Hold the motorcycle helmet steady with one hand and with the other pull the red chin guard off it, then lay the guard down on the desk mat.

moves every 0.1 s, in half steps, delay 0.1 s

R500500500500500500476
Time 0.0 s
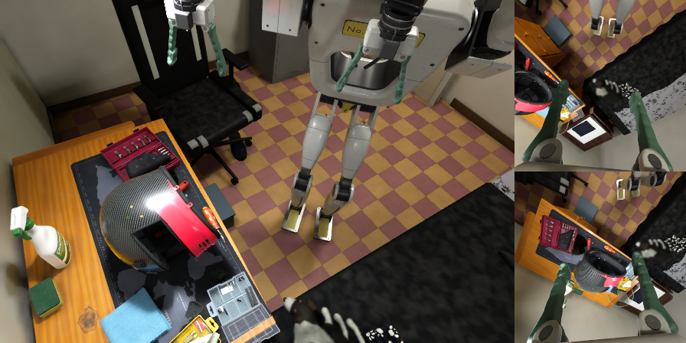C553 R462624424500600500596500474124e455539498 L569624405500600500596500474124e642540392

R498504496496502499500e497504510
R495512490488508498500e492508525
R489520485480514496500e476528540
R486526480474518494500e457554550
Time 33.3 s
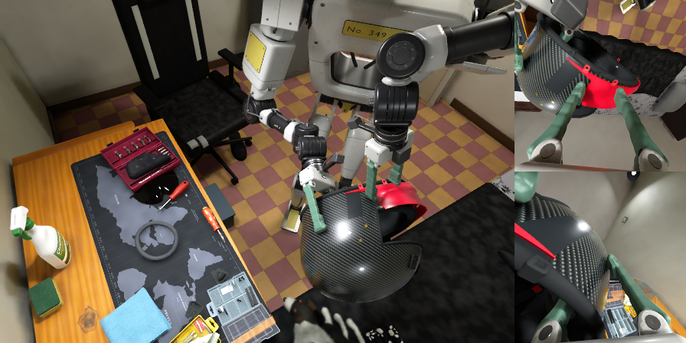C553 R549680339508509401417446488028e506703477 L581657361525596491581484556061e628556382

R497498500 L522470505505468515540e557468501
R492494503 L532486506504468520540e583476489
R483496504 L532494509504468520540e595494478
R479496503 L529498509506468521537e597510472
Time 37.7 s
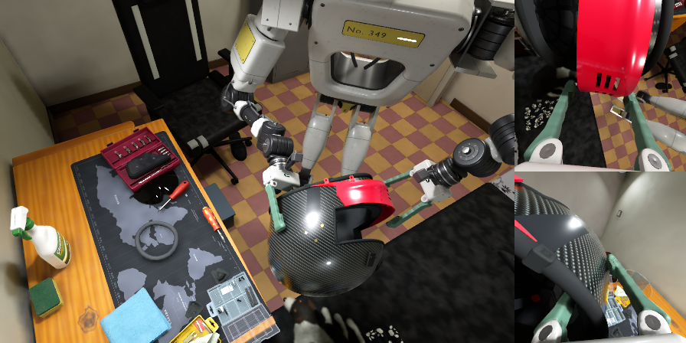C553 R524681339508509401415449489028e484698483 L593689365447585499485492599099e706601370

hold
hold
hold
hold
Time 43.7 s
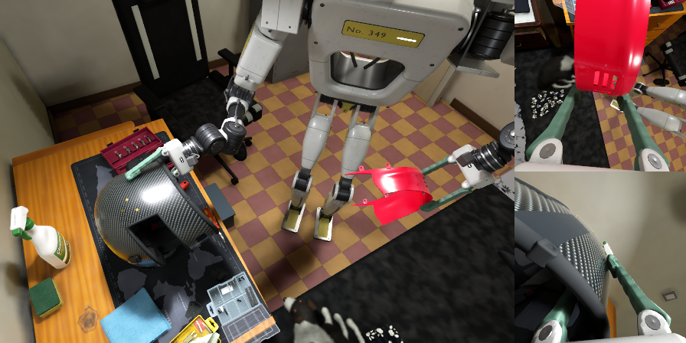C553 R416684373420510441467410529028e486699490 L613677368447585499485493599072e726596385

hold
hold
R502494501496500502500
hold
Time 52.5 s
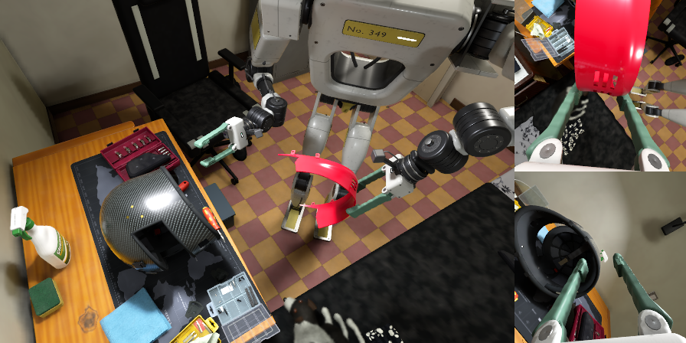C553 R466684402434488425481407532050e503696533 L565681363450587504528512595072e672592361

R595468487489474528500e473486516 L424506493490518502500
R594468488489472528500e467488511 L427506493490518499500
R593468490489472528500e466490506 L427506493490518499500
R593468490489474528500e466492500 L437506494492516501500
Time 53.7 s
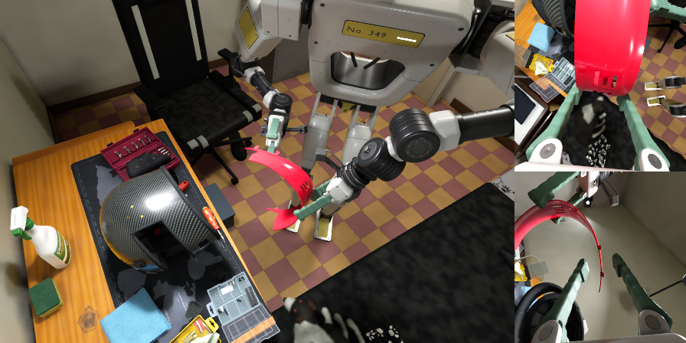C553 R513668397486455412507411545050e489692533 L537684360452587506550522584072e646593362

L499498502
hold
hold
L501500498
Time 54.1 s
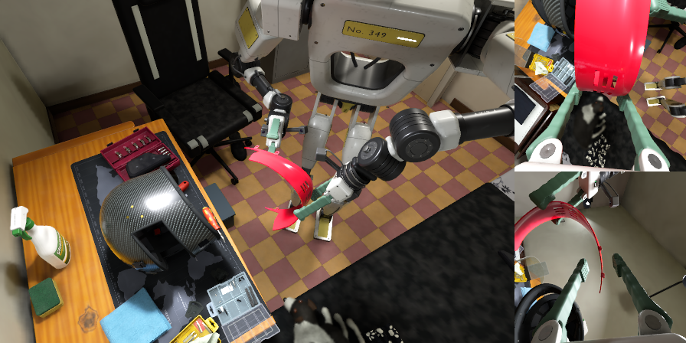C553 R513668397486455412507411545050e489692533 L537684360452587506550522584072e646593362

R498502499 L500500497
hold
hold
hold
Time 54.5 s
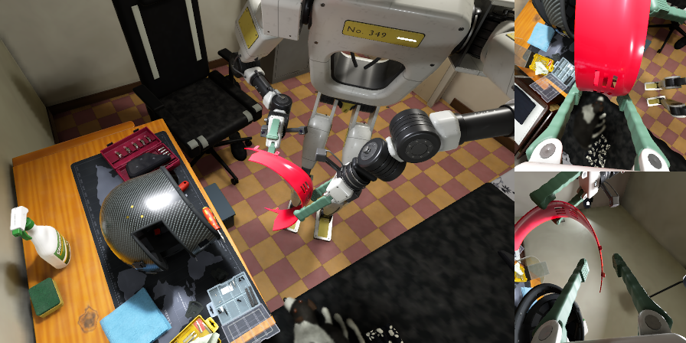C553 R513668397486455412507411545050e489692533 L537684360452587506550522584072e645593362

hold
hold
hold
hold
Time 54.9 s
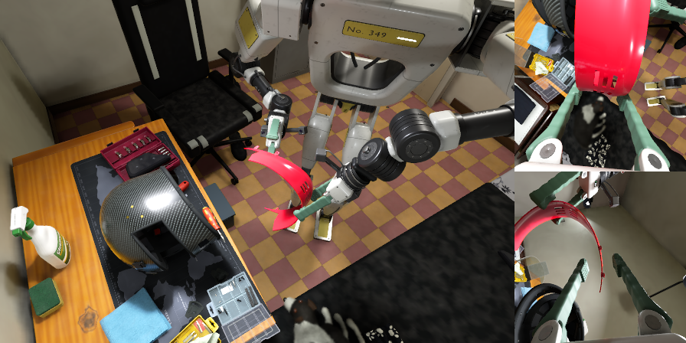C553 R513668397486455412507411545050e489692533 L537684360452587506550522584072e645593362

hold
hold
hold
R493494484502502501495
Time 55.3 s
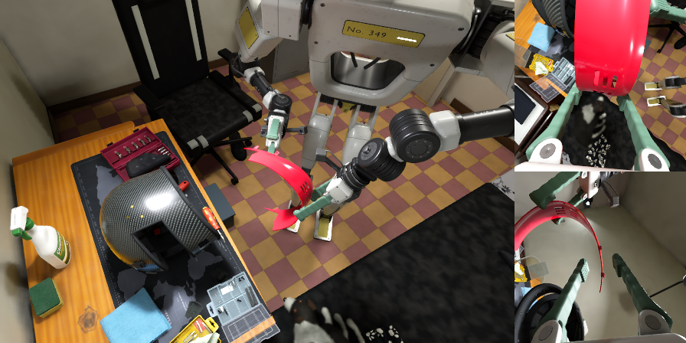C553 R513668397486455412507411545050e489692533 L537684360452587506550522584072e645593362

R484486466502504501484
R481480452502504501500
R480480449
R485480456502502501500
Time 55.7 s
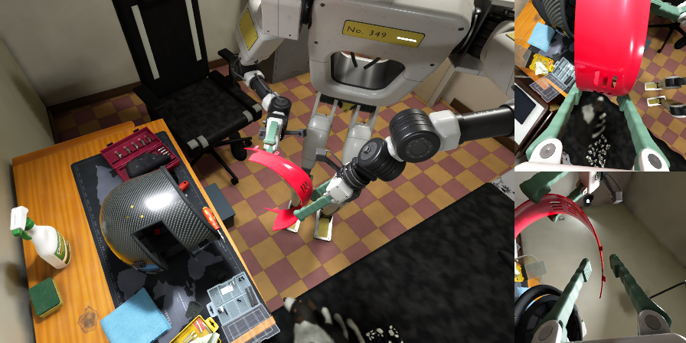C553 R510665389485455412509411544034e489695525 L537684360452587506550522584072e645593362

R492484469
R496492483
hold
R500500500
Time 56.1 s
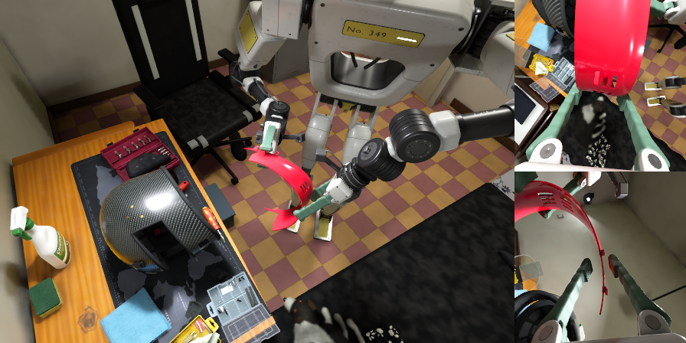C553 R508662383484455412509410544034e489697521 L537684360452587506550522584072e645593362

R502500501500500500466
hold
hold
hold
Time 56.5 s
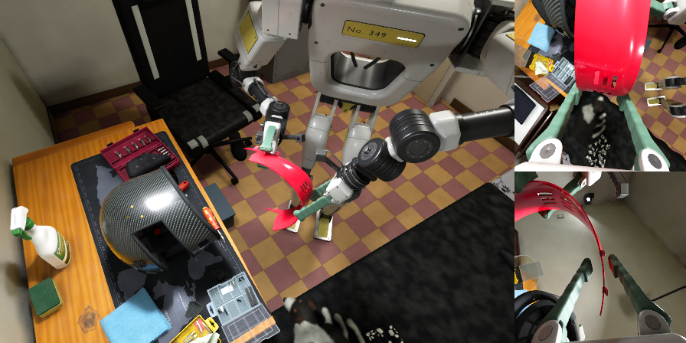C553 R508662383484455412509410544026e489697521 L537684360452587506550522584072e645593362

hold
hold
R500504500 L499496502502502501500
hold
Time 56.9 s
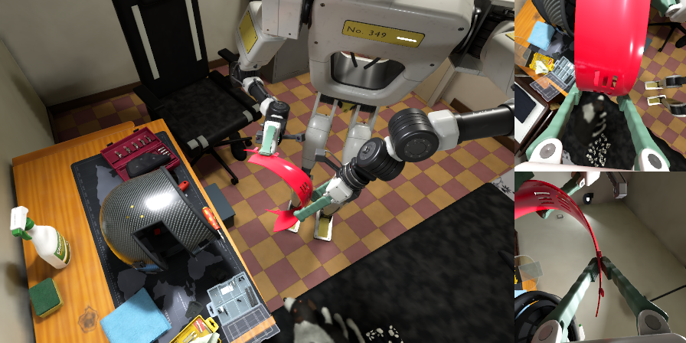C553 R508662383484455412509411544001e489697521 L537685360453588505550522584072e645593362

hold
hold
hold
hold
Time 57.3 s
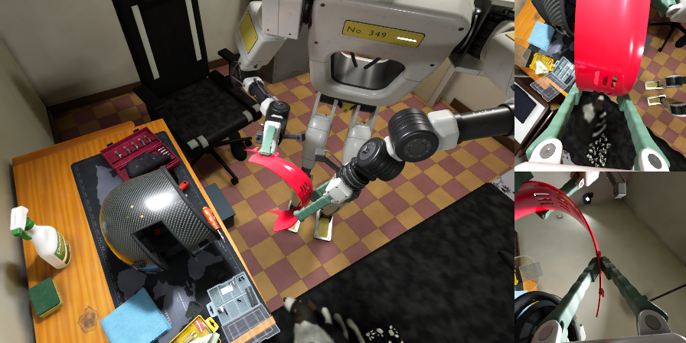C553 R508662383484455412508411544001e489697521 L537685360453588505550522584072e645593362

L500498503502500501540
L500498503502500501540
L499496502502502501540
L500498500502502501537
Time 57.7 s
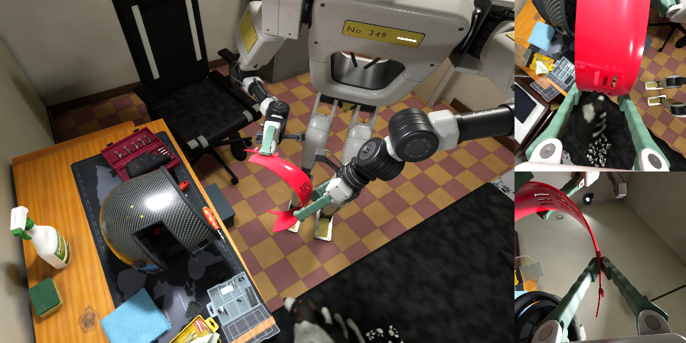C553 R508662384484455412509411544001e489697521 L537684360452588505550522584085e645593362

hold
hold
hold
hold
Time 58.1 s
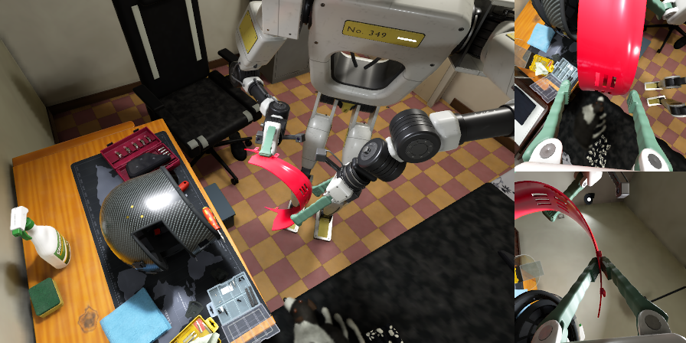C553 R508663383485456412510410543001e489696521 L537684360452587506550522584116e645593362

L506492500
L514474499
R492498503 L532454496
R475498510 L552440494
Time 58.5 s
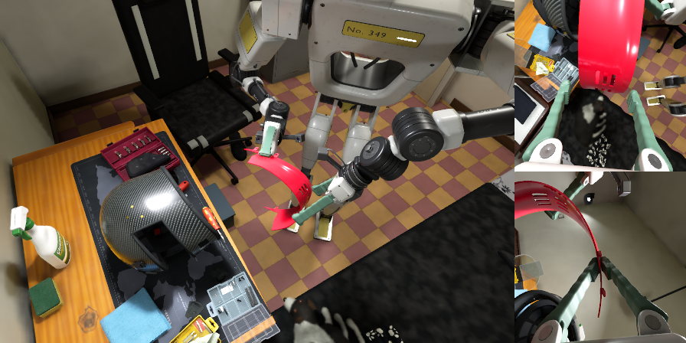C553 R508663383485456412510410543001e489696522 L539680360452587506550522584116e649590362

R451498511500502494500e472484511 L566442493e566456506
R428498504499508483500e483492504 L570458494
R414496493498512475500e506506492 L562476495
R409496483498516469500e527518481 L548488496501500498500
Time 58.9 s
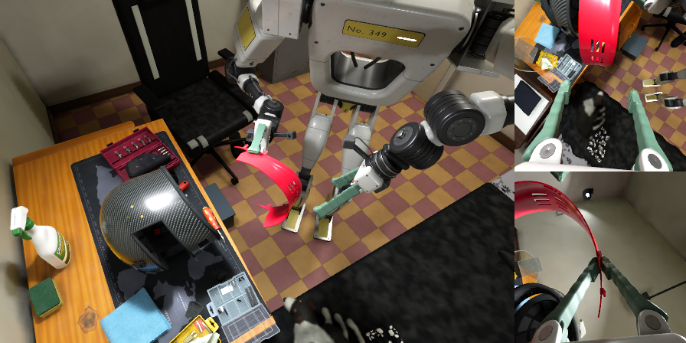C553 R495662385479457412504410543001e485694523 L553670358452587505550522584116e664583363

R409494480497518466500e533522470 L529492496
R412492483497518463500e533522465 L513496498
R415494486496518462500e531520461
R415492488494518464500
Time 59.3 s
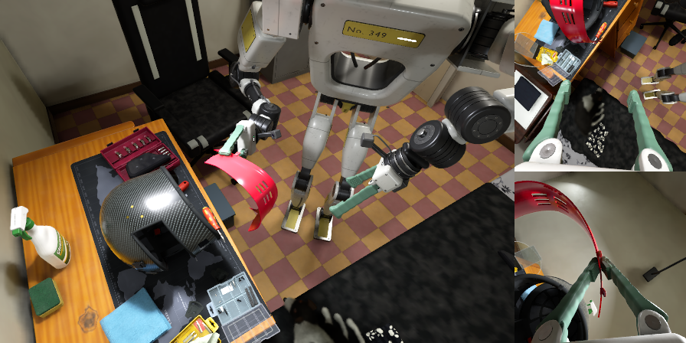C553 R476661381458463417487412546001e491699516 L558668358452587506550522584116e668582363

R416492491494516466500
R419492494494516466500
R417490495494516464500
R416490497494516464500
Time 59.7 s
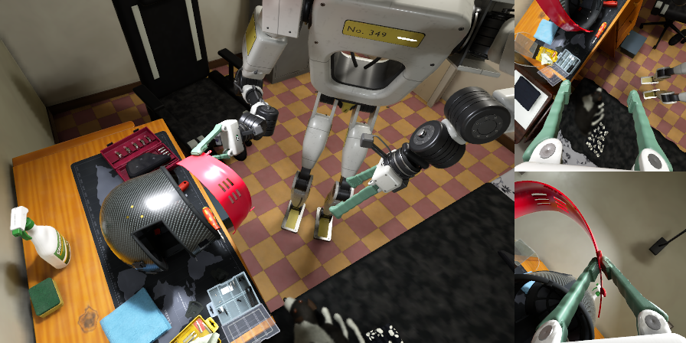C553 R458659379440473425472419552001e495702506 L558668358452588506550522584116e667582363

R415492501496514465500e500506448
R412494504497514463500e493502447
R411494509497514463500e490500444
R409496512497514463500e485496443
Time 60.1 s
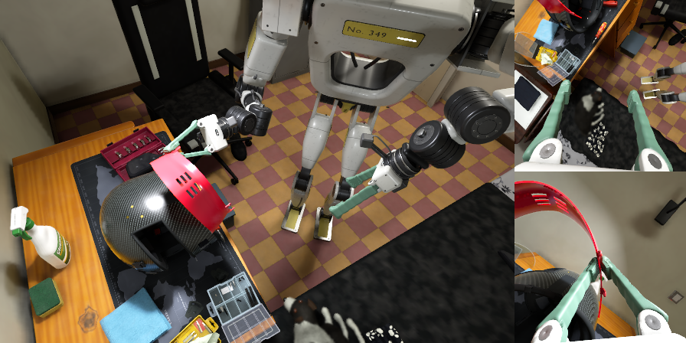C553 R439658379427489433457431558001e494702495 L558668358452588506550522584116e667582363

R409500517499514465500e479492448
R408502522500514466500e471488454
R409508527503512469500e464484462
R410512531505512470500e459482471
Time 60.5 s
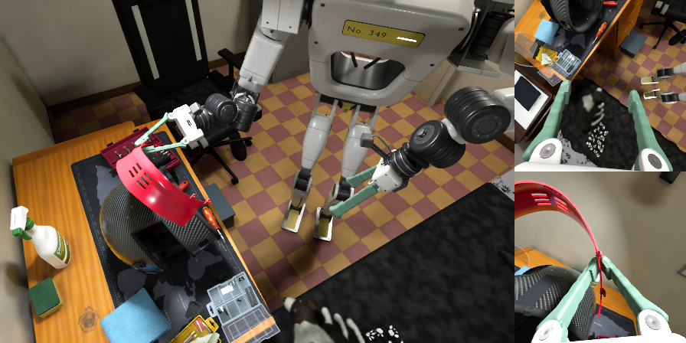C553 R419658383420509441447443563001e487700486 L558668358452588506550522584116e667582363

R433510527504510477500e467484480
R470504514
R495500503500502497500
hold
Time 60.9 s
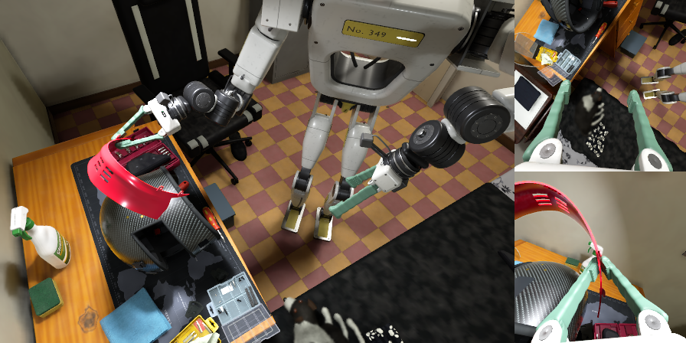C553 R408660388419521445443449564001e483698484 L558668358452588506550522584116e667582363

hold
hold
R464510517501504490500
R432518534504508480500
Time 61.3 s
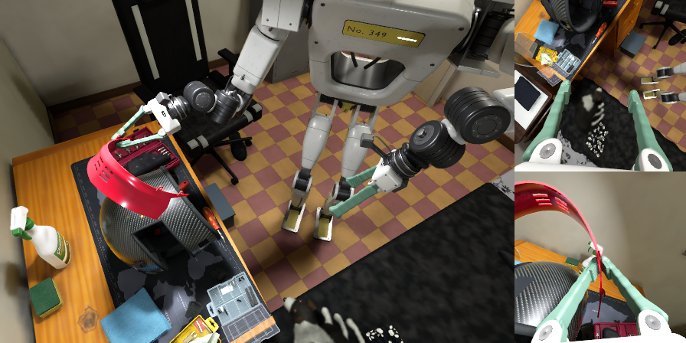C553 R408660388419522446443449565001e482697483 L558668358452588506550522584116e667582363

R417522542508510475500
R420524545507510477500e484492491
R421526546505508478500e505500475
R424530549507508480500e516502456
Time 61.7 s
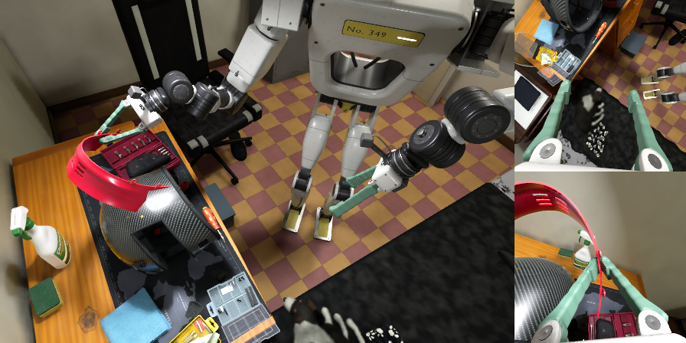C553 R390665397420538453440456566001e478695481 L558668358452588506550522584116e667582363

R428532551508508481500e513496445
R429534550508508481500e499486449
R429538550508508481500e484480460
R432542552508508481500e475478471
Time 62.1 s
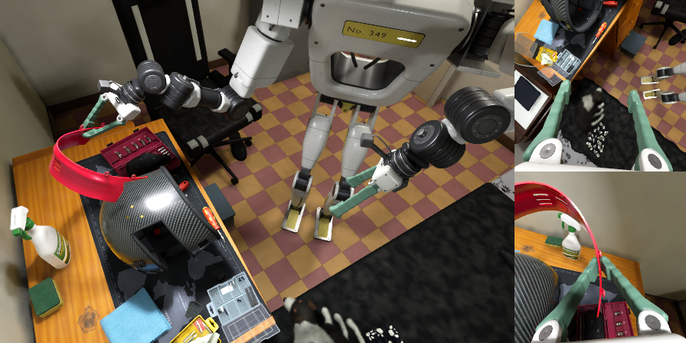C553 R374672407425553460437461567001e479693470 L558668358452588506550522584116e667582363

R435546552511506481500e468476478
R437546552511506481500e463474485
R442552550513504482500
R447560550513502482500
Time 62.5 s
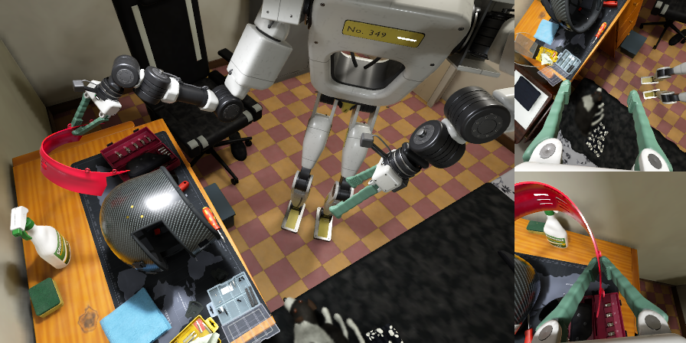C553 R360683418432567469434464566000e471688466 L558668358452588506550522584116e667582363

R453564546511502481500
R458568543513500479500
R465576541514496480500
R472580539514494480500
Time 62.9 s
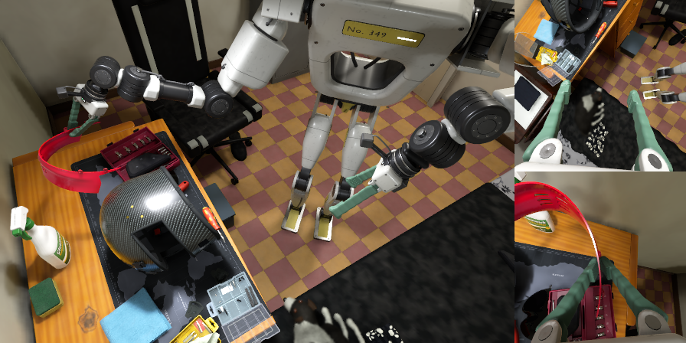C553 R350697428444579476429468563000e463682466 L558668358452588506550522584116e667582363

R481584534513492479500
R488586529513492479500
R493588523510492482500
R500588516509494487500
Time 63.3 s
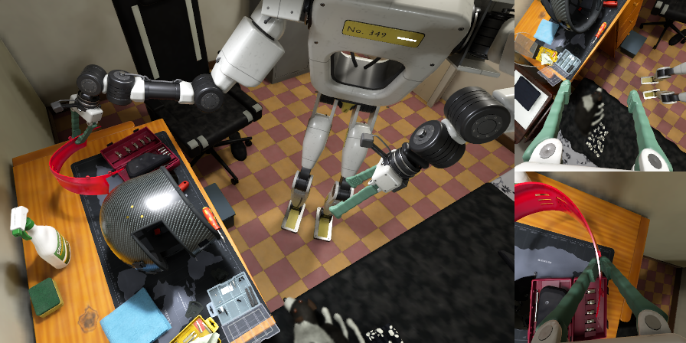C553 R346716435458589482421474555000e457677467 L558668358452588506550522584116e667582363

R507580504505496491500
R511570496e509510505
R511552493
R508536496
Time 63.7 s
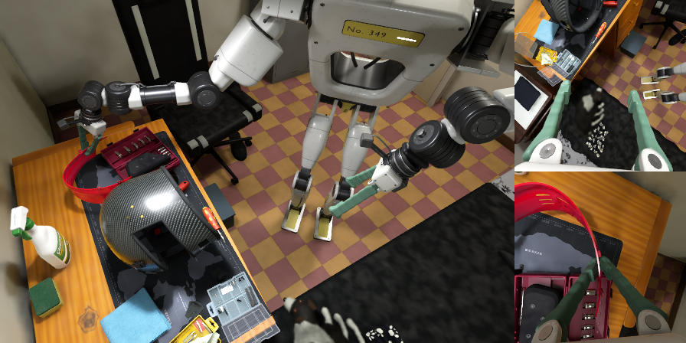C553 R347733436464592484418477552000e458678468 L558668358452588506550522584116e667582363

R504516498
R501504498
hold
hold
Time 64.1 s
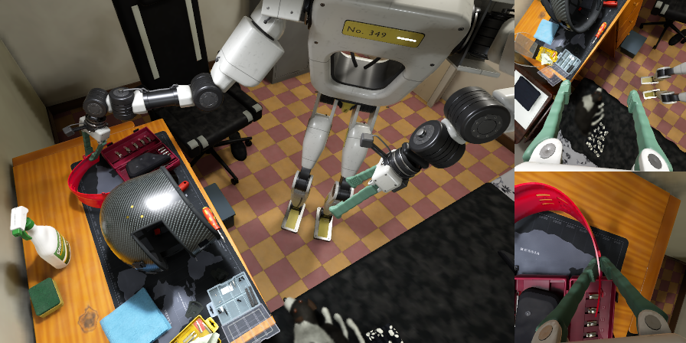C553 R348736435463592483418477552000e458678468 L558668358452588506550522584116e667582363

hold
hold
hold
hold
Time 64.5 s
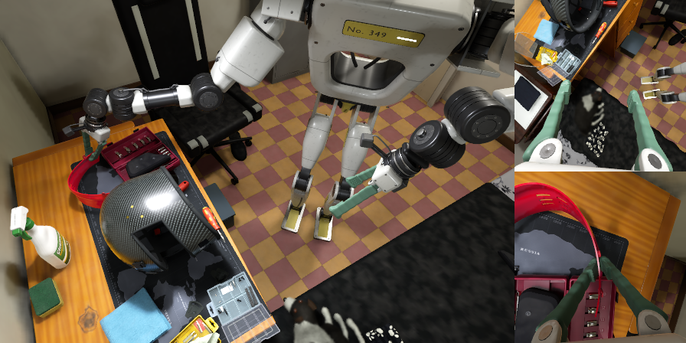C553 R348736435463592483418477552000e458678468 L558668358452588506550522584116e667582363

R503514505497500500500
R505528510
R506532508497500500500
R503526503
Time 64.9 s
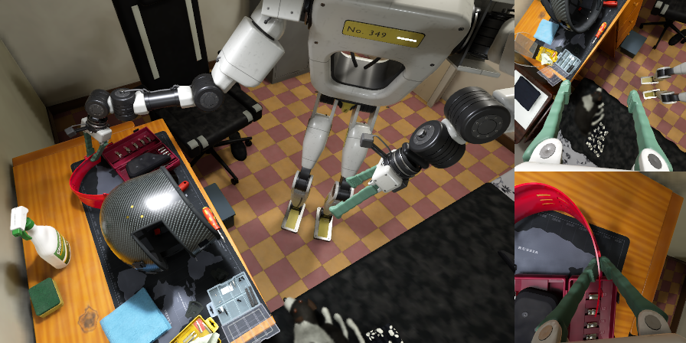C553 R349740437463591483418477553000e460680468 L558668358452588506550522584116e667582363

R502520501
R500516500498500499500
hold
hold
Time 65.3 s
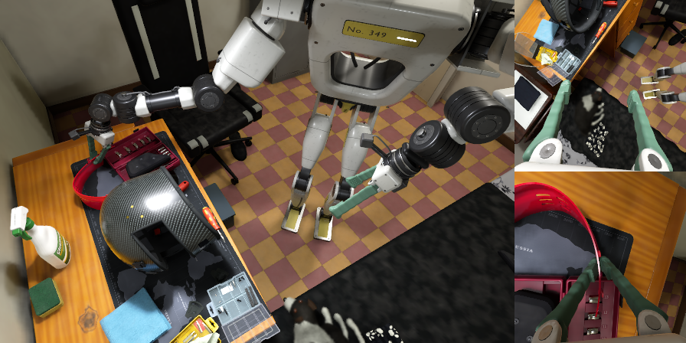C553 R349744437464591482418478553000e459679468 L558668358452588506550522584116e667582363

hold
hold
R501502498500500500539
R501498498
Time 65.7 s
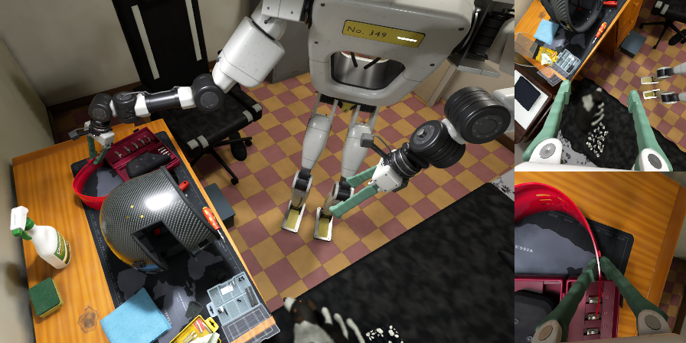C553 R349744437464591482418478553000e459679468 L558668358452588506550522584116e667582363

R507482501
R513464506
R521448510
R524434512
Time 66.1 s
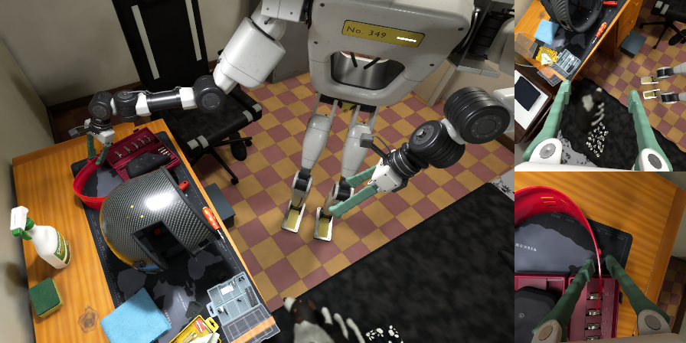C553 R351739438464591482418478553038e462682468 L558668358452588506550522584116e667582363

R525426514
R525420514
R524420512
R522428511
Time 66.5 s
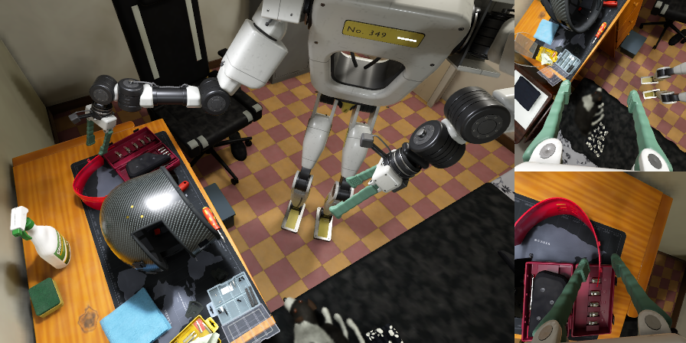C553 R357722441463591482418478553045e465685470 L558668358452588506550522584116e667582363

R516444509
R510462506
R505482504
hold
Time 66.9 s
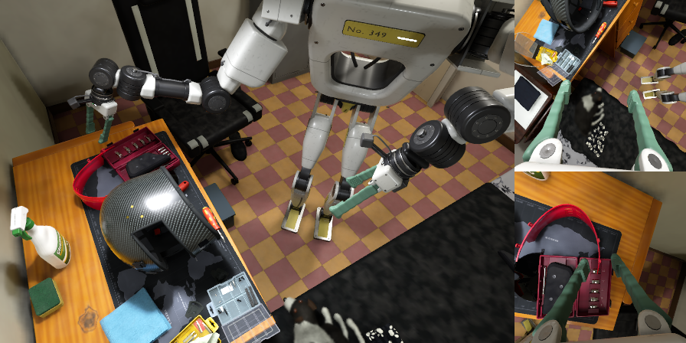C553 R360712442463591482418478553045e464685472 L558668358452588506550522584116e667582363

hold
hold
hold
hold
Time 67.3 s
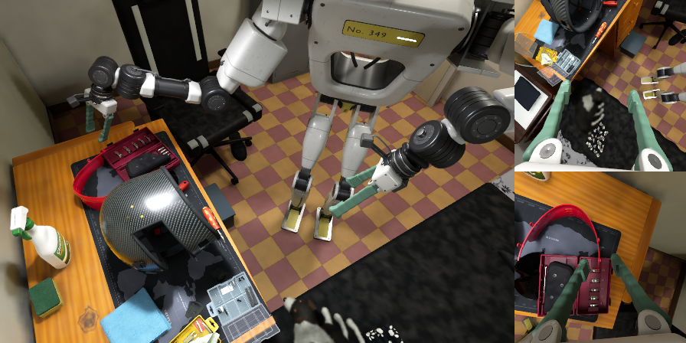C553 R360712442464591482418478553045e464684472 L558668358452588506550522584116e667582363

hold
hold
hold
hold
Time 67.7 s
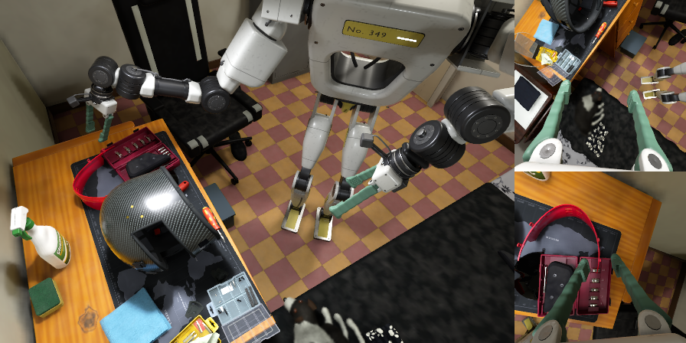C553 R360712442464591482418478553045e464684472 L558668358452588506550522584116e667582363

hold
hold
hold
hold
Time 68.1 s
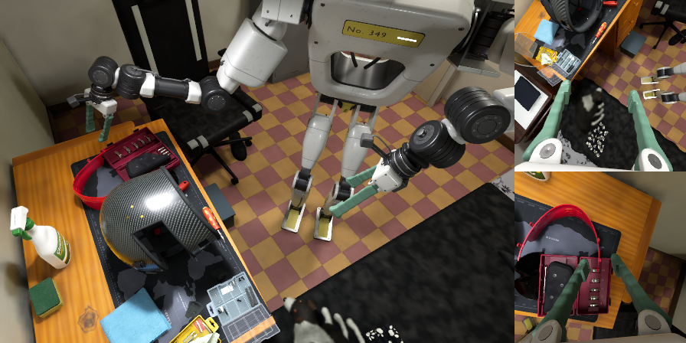C553 R360712442464591482418478553045e464684472 L558668358452588506550522584116e667582363

hold
hold
hold
hold
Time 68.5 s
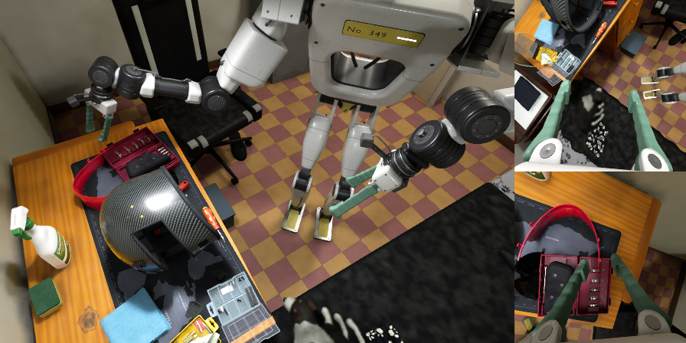C553 R360712442464591482418478553045e464684472 L558668358452588506550522584116e667582363

hold
hold
hold
hold
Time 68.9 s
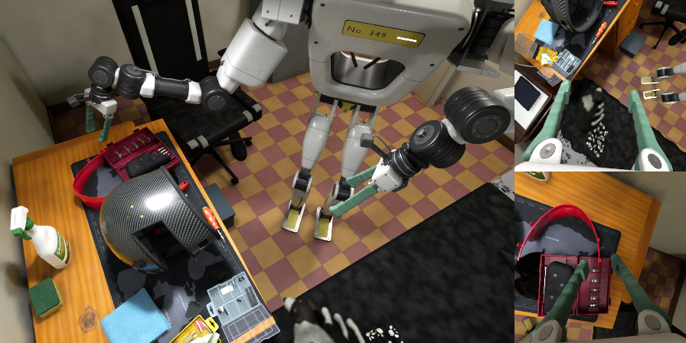C553 R360712442464591482418478553045e464684472 L558668358452588506550522584116e667582363

done
